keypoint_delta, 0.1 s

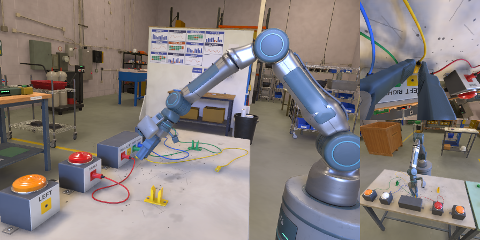R -127 347 881, -53 84 -13, -24 -30 -93, 12. Base. Camera 384, 2 22 98, 100 -7 0

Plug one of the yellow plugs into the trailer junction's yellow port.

R489493503498497490503504512 B500500500
